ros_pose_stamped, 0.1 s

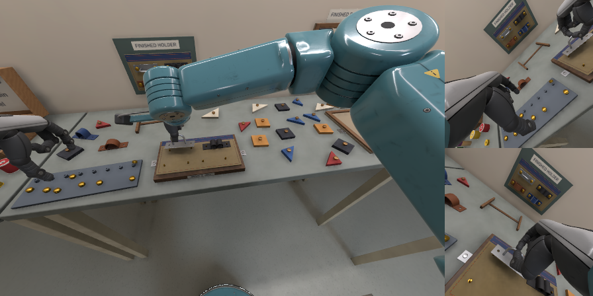R 566 73 81, 7 11 -99, 100 -4 6, 0, tips 18 37 106, 19 52 108, 7 45 63. L 467 308 132, 0 0 -100, -100 0 0, 47, tips 15 -5 124, 16 -89 125, 6 -44 74. Base. Head -9 46. Camera 207 -12 380, 69 -11 -72, -15 -99 0
right_pose: {position: {x: 0.5657, y: 0.0728, z: 0.0814}, orientation: {x: -0.718, y: -0.693, z: -0.064, w: 0.017}}
right_gripper: {position: 0.0000}
right_thumb: {thumb_x: 0.0183, thumb_y: 0.0371, thumb_z: 0.1059}
right_index: {index_x: 0.0190, index_y: 0.0520, index_z: 0.1078}
right_middle: {middle_x: 0.0066, middle_y: 0.0446, middle_z: 0.0631}
left_pose: {position: {x: 0.4667, y: 0.3084, z: 0.1317}, orientation: {x: -0.708, y: 0.706, z: 0.001, w: 0.000}}
left_gripper: {position: 0.0471}
left_thumb: {thumb_x: 0.0150, thumb_y: -0.0045, thumb_z: 0.1236}
left_index: {index_x: 0.0155, index_y: -0.0895, index_z: 0.1246}
left_middle: {middle_x: 0.0064, middle_y: -0.0437, middle_z: 0.0743}
base: {forward: 0.0000, left: 0.0000, turn_left: 0.000}
head: {pan: -0.153, tilt: 0.798}

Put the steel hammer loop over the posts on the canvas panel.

right_pose: {position: {x: 0.5646, y: 0.0727, z: 0.0766}, orientation: {x: -0.695, y: -0.713, z: -0.084, w: 0.029}}
right_thumb: {thumb_x: 0.0199, thumb_y: 0.0481, thumb_z: 0.1005}
right_index: {index_x: 0.0222, index_y: 0.0402, index_z: 0.0994}
right_middle: {middle_x: 0.0066, middle_y: 0.0447, middle_z: 0.0630}
left_pose: {position: {x: 0.4667, y: 0.3085, z: 0.1316}, orientation: {x: -0.708, y: 0.706, z: 0.001, w: 0.000}}
left_gripper: {position: 0.0473}
left_thumb: {thumb_x: 0.0148, thumb_y: -0.0039, thumb_z: 0.1239}
left_index: {index_x: 0.0160, index_y: -0.0897, index_z: 0.1246}
left_middle: {middle_x: 0.0064, middle_y: -0.0439, middle_z: 0.0741}
